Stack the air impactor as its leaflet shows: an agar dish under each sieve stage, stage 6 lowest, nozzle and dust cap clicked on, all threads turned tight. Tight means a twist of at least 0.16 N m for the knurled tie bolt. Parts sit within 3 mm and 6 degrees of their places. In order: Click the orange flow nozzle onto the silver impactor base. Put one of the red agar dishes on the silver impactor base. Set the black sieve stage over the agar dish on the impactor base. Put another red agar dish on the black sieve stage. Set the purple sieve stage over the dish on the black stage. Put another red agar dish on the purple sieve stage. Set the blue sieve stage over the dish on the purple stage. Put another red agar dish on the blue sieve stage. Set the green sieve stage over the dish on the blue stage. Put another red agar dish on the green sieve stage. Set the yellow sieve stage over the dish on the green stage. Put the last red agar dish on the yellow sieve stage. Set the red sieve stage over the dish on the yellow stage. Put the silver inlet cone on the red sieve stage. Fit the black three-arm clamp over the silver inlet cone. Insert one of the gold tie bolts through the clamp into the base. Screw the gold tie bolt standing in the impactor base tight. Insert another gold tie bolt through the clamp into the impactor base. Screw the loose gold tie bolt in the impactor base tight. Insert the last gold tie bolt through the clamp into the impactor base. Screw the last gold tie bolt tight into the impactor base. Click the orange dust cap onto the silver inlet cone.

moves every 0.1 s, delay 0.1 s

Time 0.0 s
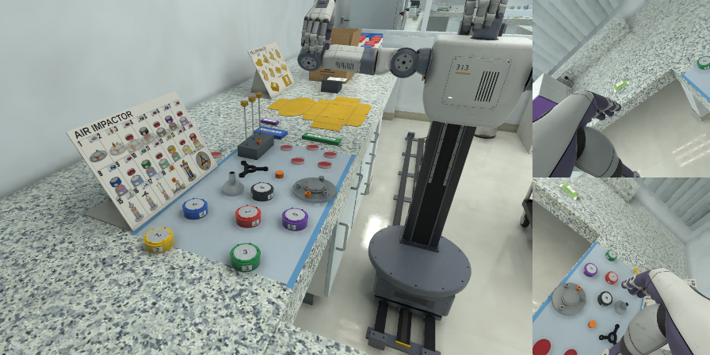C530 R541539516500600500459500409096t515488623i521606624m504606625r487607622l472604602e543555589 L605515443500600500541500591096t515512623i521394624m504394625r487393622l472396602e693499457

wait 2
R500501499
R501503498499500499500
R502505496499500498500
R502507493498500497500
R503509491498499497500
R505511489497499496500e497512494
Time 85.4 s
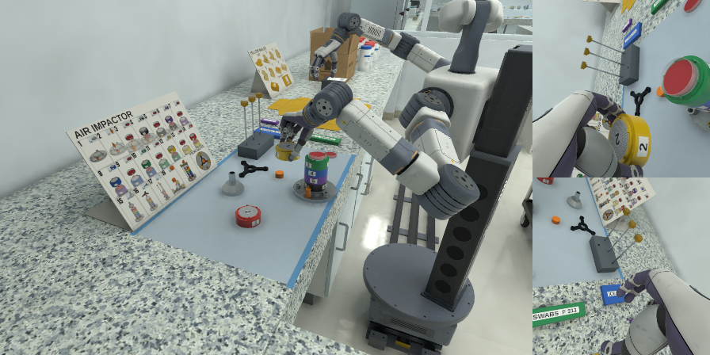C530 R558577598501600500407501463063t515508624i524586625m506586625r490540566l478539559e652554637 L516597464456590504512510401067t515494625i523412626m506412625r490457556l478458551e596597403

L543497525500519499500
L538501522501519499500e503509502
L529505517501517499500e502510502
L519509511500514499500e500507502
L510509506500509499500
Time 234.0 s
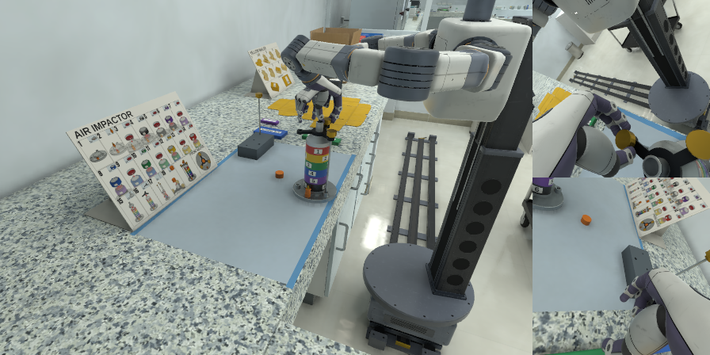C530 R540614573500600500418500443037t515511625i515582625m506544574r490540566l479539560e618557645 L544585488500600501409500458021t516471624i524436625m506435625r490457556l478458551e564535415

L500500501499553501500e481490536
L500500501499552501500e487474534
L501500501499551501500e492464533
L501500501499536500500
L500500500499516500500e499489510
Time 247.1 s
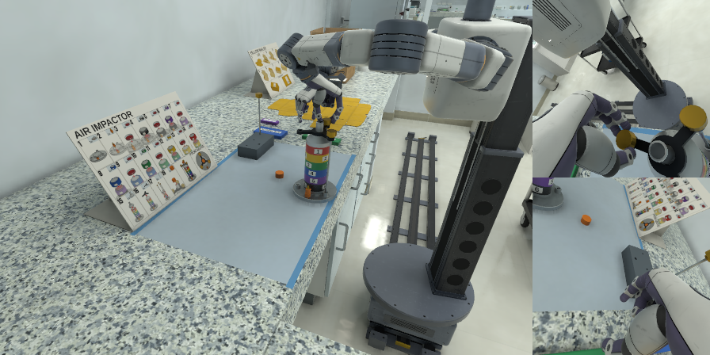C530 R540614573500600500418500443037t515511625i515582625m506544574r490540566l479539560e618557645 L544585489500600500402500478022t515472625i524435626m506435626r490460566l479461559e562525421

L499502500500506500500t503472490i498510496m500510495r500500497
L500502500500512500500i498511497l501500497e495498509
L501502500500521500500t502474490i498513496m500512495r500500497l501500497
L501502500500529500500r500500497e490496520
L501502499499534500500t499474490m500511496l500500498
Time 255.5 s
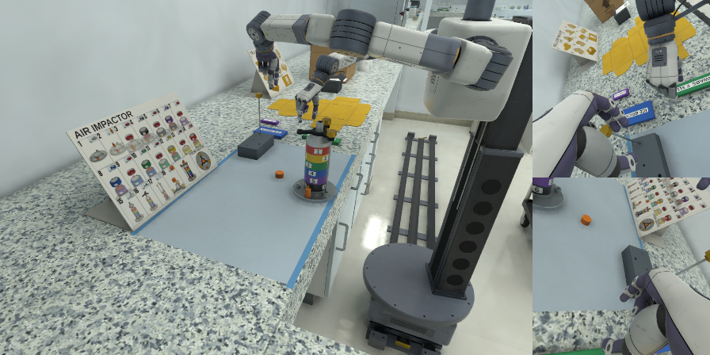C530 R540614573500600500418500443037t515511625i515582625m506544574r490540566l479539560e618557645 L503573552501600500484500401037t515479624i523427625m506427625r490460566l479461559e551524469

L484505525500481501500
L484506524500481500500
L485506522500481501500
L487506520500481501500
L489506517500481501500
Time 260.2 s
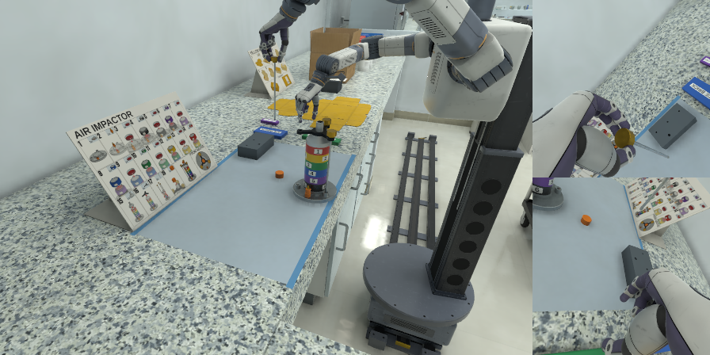C530 R540614573500600499418500443037t515511625i515582625m506544574r490540566l479539560e619557645 L507547529500600500582500442019t516469624i523434625m506435625r490458556l478458551e569491444

L518481453500487500500
L518482452500487499500
L518483452499487499500t500475491m500513495r499499500e521506463
L518485453499487499500e519511463
L518486453499487499500e518516464
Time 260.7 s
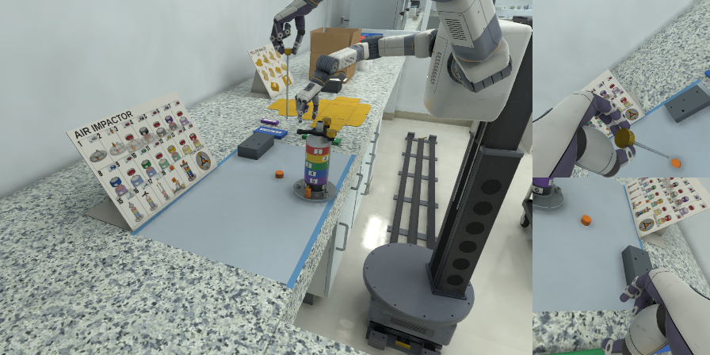C530 R540614573500600499418500443037t515511625i515582625m506544574r490540566l479539560e619557645 L516537504500600501593501463020t516469624i523434625m506435625r490458556l478458551e580491422

L518488453499487500500e518517467
L517492457499487500500e514520471
L514496463499488499500e512517477
L509502473499490499500
L505506483499492499500
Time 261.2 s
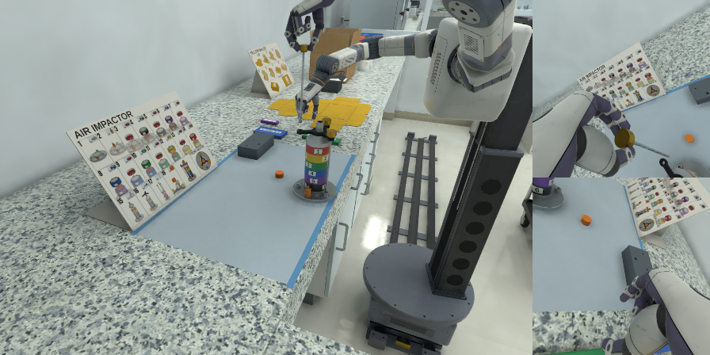C530 R540614573500600500418500443037t515511625i515582625m506544574r490540566l479539560e619557645 L524532481499600501599501486020t515469624i523435625m506435625r490457556l478458551e588500405

L503505493
L501501498
hold
hold
L498500501
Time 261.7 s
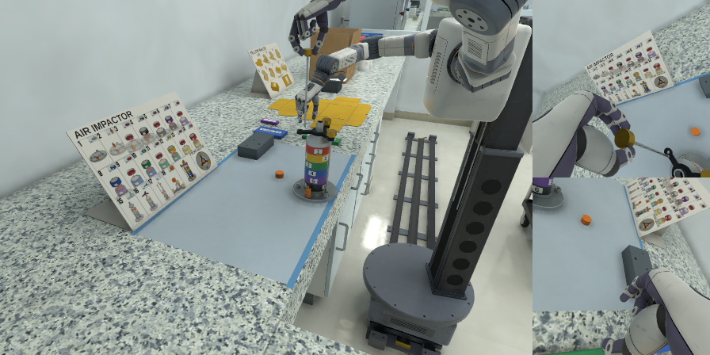C530 R540614573500600500418500443037t515511625i515582625m506544574r490540566l479539560e619557645 L526534477500600500600500493020t515469624i523435625m506435625r490457556l478458551e590502403

L496501502500500501500
L495502502
L495503502
L497504501
L499505500
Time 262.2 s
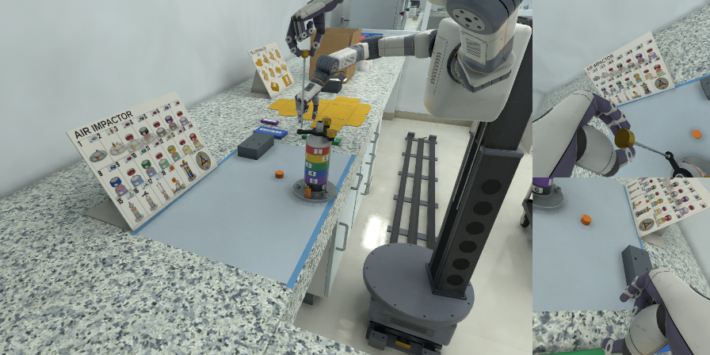C530 R540614573500600500418500443037t515511625i515582625m506544574r490540566l479539560e618557645 L524535478499600500600501493020t515469624i523435625m506435625r490457556l478458551e589502403

L500506500
L500506500
L500505500500500501500
L500503500
hold
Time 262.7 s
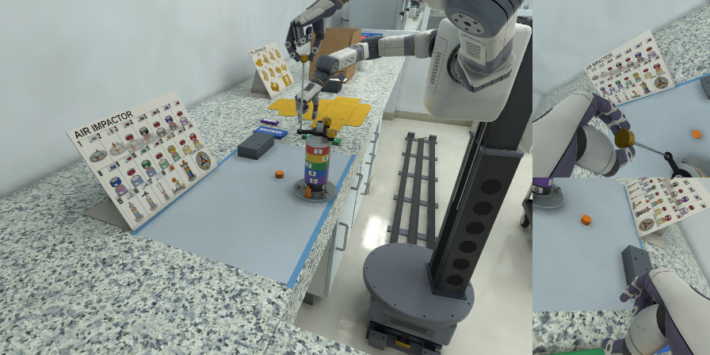C530 R540614573500600500418500443037t515511625i515582625m506544574r490540566l479539560e618557645 L523538477499600500600501493020t515469624i523435625m506435625r490457556l478458551e588503403

hold
hold
L501509500500500499500
L501518500
L500529500
L500535499e498510495
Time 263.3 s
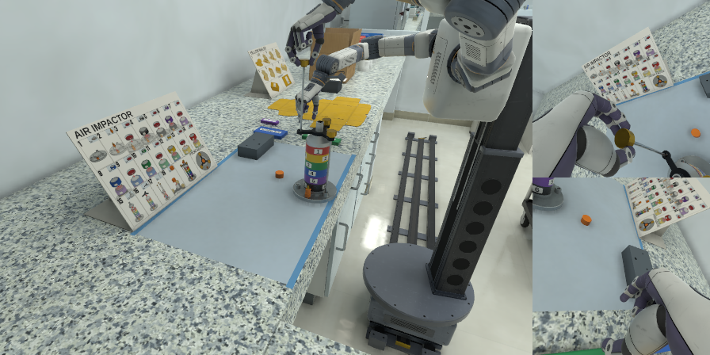C530 R540614573500600500418500443037t515511625i515582625m506544574r490540566l479539560e618557645 L524542478499600500600501493020t515470624i523435625m506435625r490457556l478458551e588505402

L500541499e497511496
L500543500e494518495
L500544500e491524495
L500543499e493521496
L500540499e494518497
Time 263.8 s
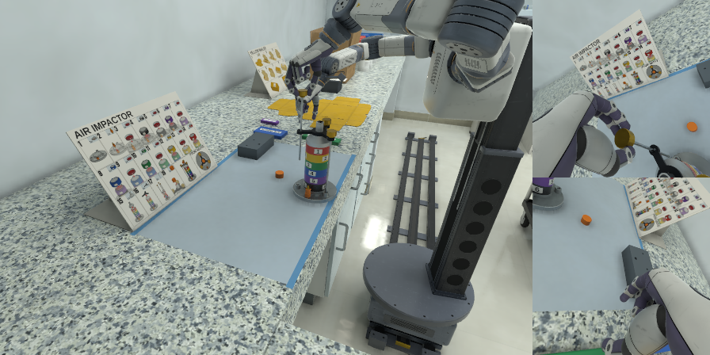C530 R540614573500600500418500443037t515511625i515582625m506544574r490540566l479539560e618557645 L523563477500600500600500493020t515470624i523435625m506435625r490457556l478458551e585513400

L501536500e494520496
L501528500
L501520500
L500510500
hold
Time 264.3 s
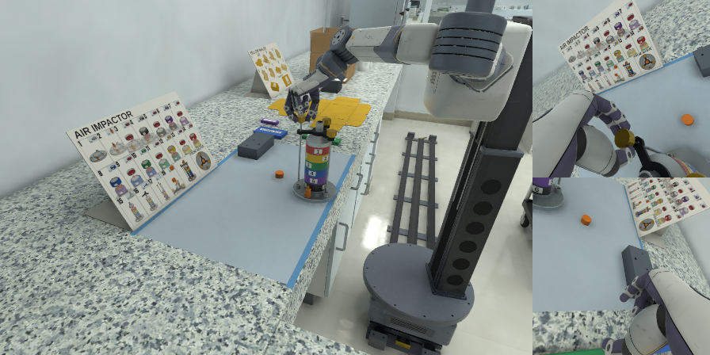C530 R540614573500600500418500443037t515511625i515582625m506544574r490540566l479539560e618557645 L524580477499600500600501493020t515469624i523435625m506435625r490457556l478458551e582522399

hold
hold
hold
L499500501
L499503501
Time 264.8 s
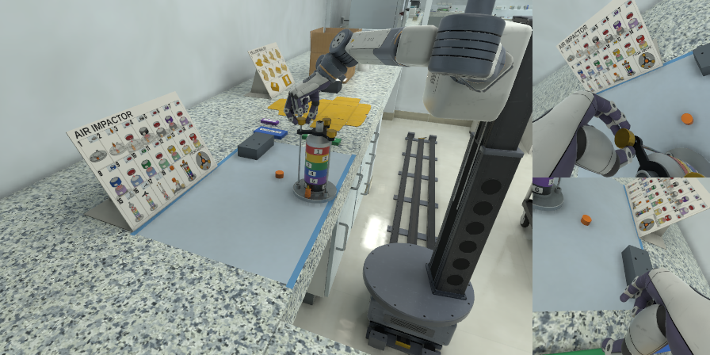C530 R540614573500600500418500443037t515511625i515582625m506544574r490540566l479539560e618557645 L523581477499600500600501493020t515469624i523435625m506435625r490457556l478458551e582522399

L500505500
L501507500
L501507500
L500506500
L500505500
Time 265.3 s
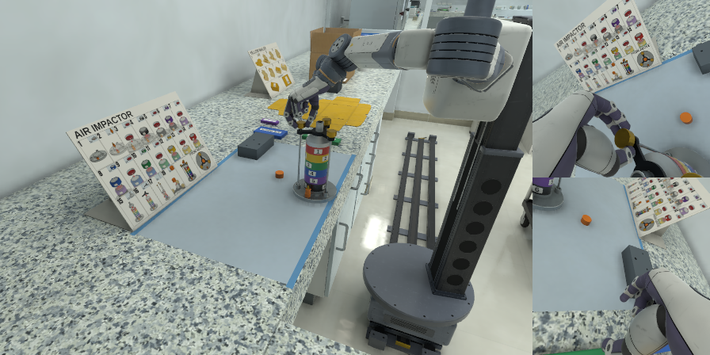C530 R540614573500600500418500443037t515511625i515582625m506544574r490540566l479539560e618557645 L523584477499600500600501493020t515470624i523435625m506435625r490457556l478458551e581523399

L500504500
hold
L500498500
L500495500
Lt503475490
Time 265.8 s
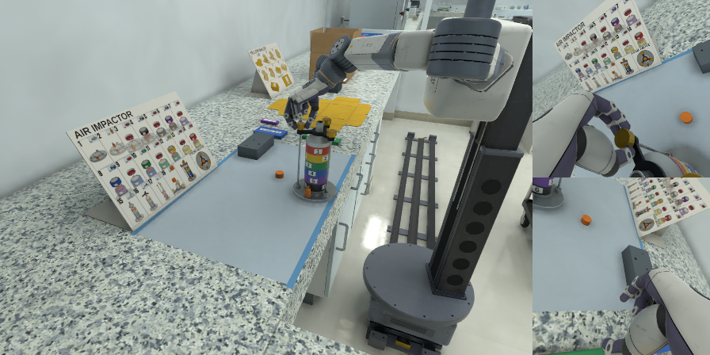C530 R540614573500600500418500443037t515511625i515582625m506544574r490540566l479539560e618557645 L523584477500600500600500493020t515470624i523435625m506435625r490457556l478458551e581523399

hold
hold
L501500500500505500500
L500505500500512499500
L499505499500524499500
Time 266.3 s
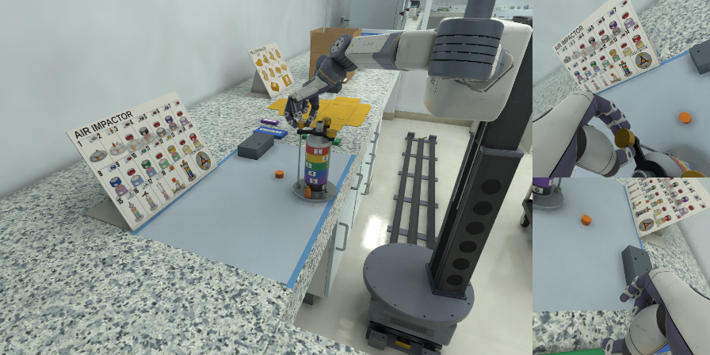C530 R540614574500600499418500443037t515511625i515582625m506544574r490540566l479539560e619557645 L523584477499600500599501487020t515469624i523435625m506435625r490457556l478458551e582523399

L500502499500536499500e516510487
L501501499501541500500
L500501500501541500500
L500501500500541500500
L500501500500541500500e495511501
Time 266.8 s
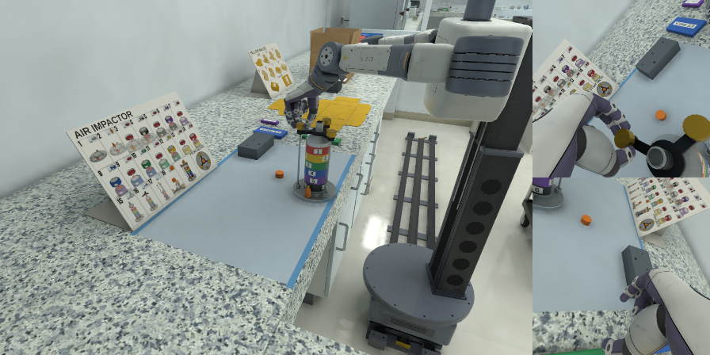C530 R540614573500600500418500443037t515511625i515582625m506544574r490540566l479539560e618557645 L523585477500600500571500430019t516469624i523435625m506435625r490457556l478458551e588529393

L500501500500541500500
L500501500500541500500
L500501500500546500500
L500501500500550500500
L500501501500552500500e466499529
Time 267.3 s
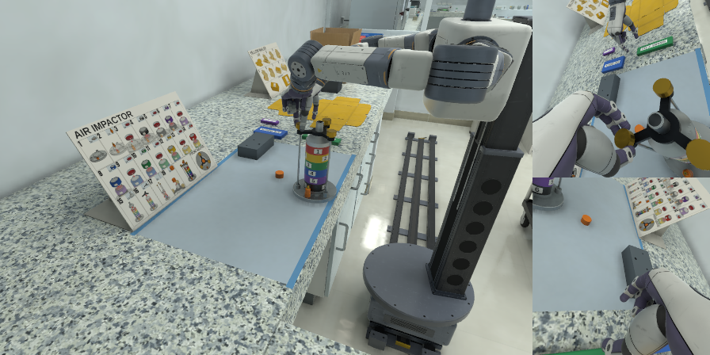C530 R540614573500600500418500443037t515511625i515582625m506544574r490540566l479539560e618557645 L523585477500600500501500400019t516469624i523435625m506435625r490457556l478458551e581532397

L500500501500554500500
L501500501499554500500
L501500501499555500500e467498540
L501500501499555500500
L501500501499555500500e475495540
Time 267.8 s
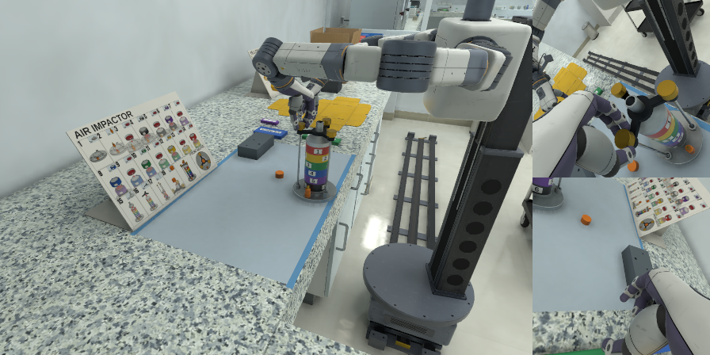C530 R540614573500600500418500443037t515511625i515582625m506544574r490540566l479539560e618557645 L523585477500600501418500443019t516470624i523436625m506436625r490457556l478458551e565532414

L501500501499554500500
L501499500498551500500e486486532
L501499500498533500500t500474490m499511495
hold
hold
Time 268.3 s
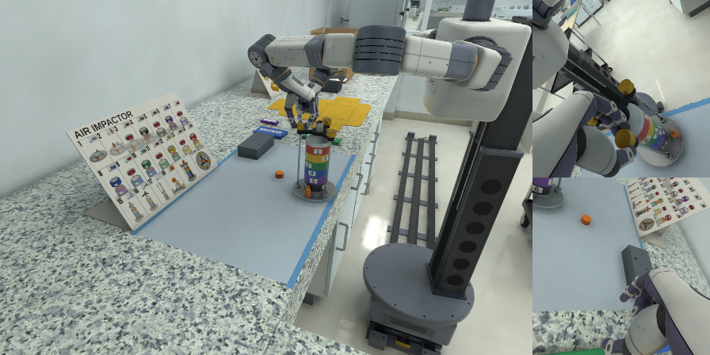C530 R540614574500600500418500443037t515511625i515582625m506544574r490540566l479539560e618557645 L523585477501600501401501517019t517470624i523436625m506437625r490457556l478458551e556528431

hold
L501497500499498501500t499480494i499509498m500508497
L501495500499496501500t500493498i500503499m500503499
L501493500500492501500t500501500i500499500m500499500
L501491500500485501500t500503500i500497500m500497500e504494493
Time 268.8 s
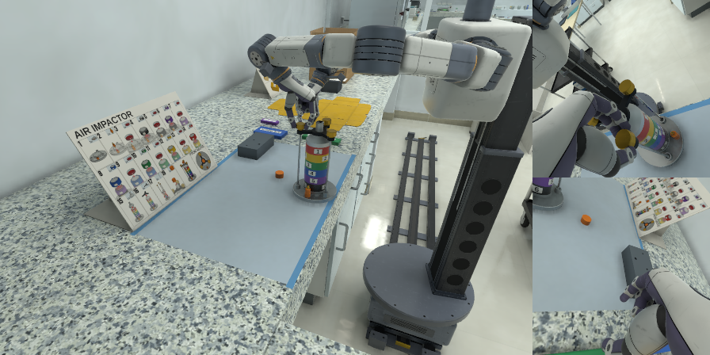C530 R540614573500600500418500443037t515511625i515582625m506544574r490540566l479539560e618557645 L523584477501600500401501514021t517471624i524435625m505436625r490457556l478458551e556528431

L501493499499470501500t501504500i499496500m500496500e508495485
L500498499499456500500e513501475
L500501498500449500500t500502500i500499500m500498500r500500501l500500501
L500501498500448500500t499501500i501500500m501498500r500502503l501502503e525501462
L500500498500447500500t498501500i501499500r501503504l501503504
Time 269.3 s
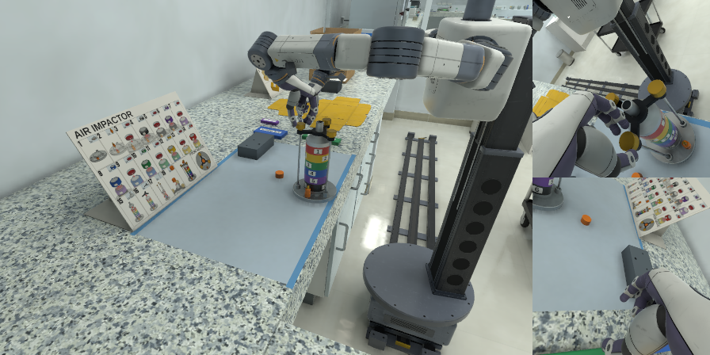C530 R540614573500600499418500443037t515511625i515582625m506544574r490540566l479539560e619557645 L523582477500600500414500449029t517476624i523431625m505432625r490457557l478458552e561528421

L501499500501447501500r500500505l501502505
L501500500501447501500m500499500r500500504e534503462
L501500499500447501500r500500502l500500503
L500500499500448501500r500500502e534499471
L500500500501450501500r500500502l500500502
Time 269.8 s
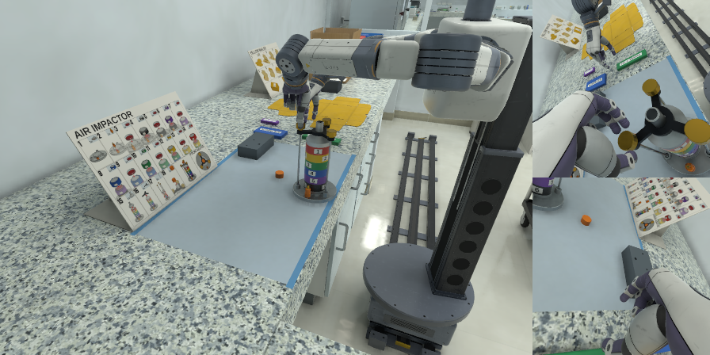C530 R540614573500600499418500443037t515511625i515582625m506544574r490540566l479539560e619557645 L523582477500600499492499400031t515476624i524430625m506430625r490459563l478461558e577529402

L501500501501454501500r500500502
L501500501500457501500r500500502
L501500501500459501500r500501501e512493494
L500500501501460500500r500501501e506499496
L500499501501460500500e498507500
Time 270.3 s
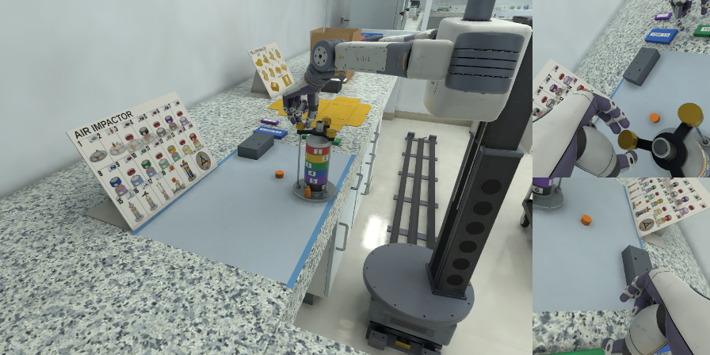C530 R540614573500600499418500443037t515511625i515582625m506544574r490540566l479539560e619557645 L523582477500600500566500425032t515476624i524430625m506430625r490460566l478461559e588527393

L500500500500457500500e491511503
L500500500499454500500
L499500501499452500500
L499500502499450500500
L500500502499448500500
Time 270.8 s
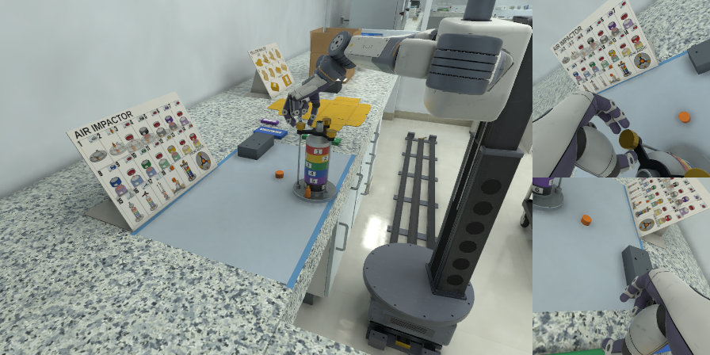C530 R540614573500600500418500443037t515511625i515582625m506544574r490540566l479539560e618557645 L523582477501600501600499497032t515476624i524430625m506430625r490460566l478461559e582528397

L500500501499447500500e464482540
L500500501499447500500
L499500501499447499500e470486544
L500501501499447499500e476478545
L500500500499447499500e482474545
